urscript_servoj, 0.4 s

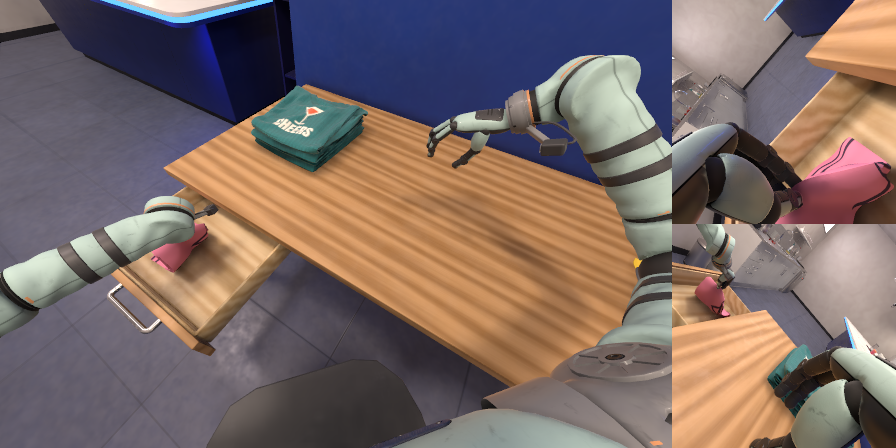R joints 24 73 12 108 129 -89 2, 464 -342 1050, 13 16 -98, 63 75 21, 40, tips 12 13 104, 18 66 105, 3 66 105. L joints 59 50 -62 97 58 -112 138, 577 267 829, 13 11 -99, -72 -67 -17, 0, tips 11 -36 103, 18 -47 105, 3 -46 105. Torso joints 224. Base. Head -15 45. Camera 147 -22 1339, 57 -18 -80, -26 -97 4
servoj([0.4136, 1.2756, 0.2057, 1.8833, 2.2441, -1.5589, 0.0382]) # right
rq_move(129) # right
set_thumb([0.012, 0.013, 0.104]) # right
set_index([0.018, 0.066, 0.105]) # right
set_middle([0.003, 0.066, 0.105]) # right
servoj([1.0331, 0.8811, -1.0849, 1.6936, 1.0184, -1.9474, 2.4066]) # left
rq_move(255) # left
set_thumb([0.011, -0.036, 0.103]) # left
set_index([0.018, -0.047, 0.105]) # left
set_middle([0.003, -0.046, 0.105]) # left
set_torso([0.224])
set_base([0.000, 0.000, 0.0000])
set_head([-0.2621, 0.7855])

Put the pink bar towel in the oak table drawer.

set_thumb([0.013, 0.013, 0.104]) # right
servoj([0.9624, 0.8052, -1.1249, 1.7309, 0.9540, -2.0295, 2.5350]) # left
set_thumb([0.016, -0.057, 0.093]) # left
set_index([0.017, -0.030, 0.097]) # left
set_middle([0.004, -0.038, 0.101]) # left
set_base([0.000, 0.000, 0.0006])
set_head([-0.2601, 0.7853])
